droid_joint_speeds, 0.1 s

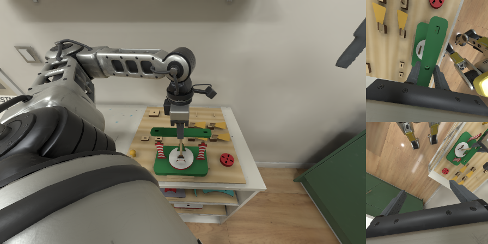R joints 147 14 -105 84 -36 98 -114, 341 -21 462, 0 0 -100, 0 100 0, 110. L joints 109 78 -100 138 -81 93 14, 290 270 203, 0 0 -100, -71 -70 0, 33. Torso joints 438. Base. Head 46 42. Camera 98 60 498, 52 54 -67, 72 -69 0

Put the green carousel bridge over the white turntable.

[0.00, 0.00, 0.00, -0.02, 0.00, 0.01, -0.01, 0.00, 0.41, 0.00, -0.90, 0.04, -0.32, -0.40, -0.02, 1.00, -0.005, 0.000, 0.000, 0.00, 0.00, 0.00]
